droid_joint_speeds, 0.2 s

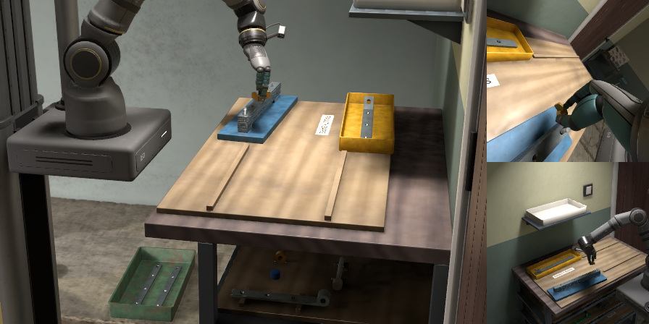R joints -7 26 43 106 131 -82 -40, 395 178 113, 1 1 -100, 34 -94 -1, 6, tips 13 26 104, 13 51 105, 5 38 53. Torso joints 542. Base. Camera 714 -1591 622, -19 92 -35, 98 20 0

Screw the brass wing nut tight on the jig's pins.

[-0.08, 0.09, -0.12, -0.19, 0.61, -0.41, 0.92, 1.00, 0.000, 0.006, -0.006, -0.001, -0.006, -0.006, 0.000, 0.000, 0.000, 0.000, 0.000, 0.000, 0.00]
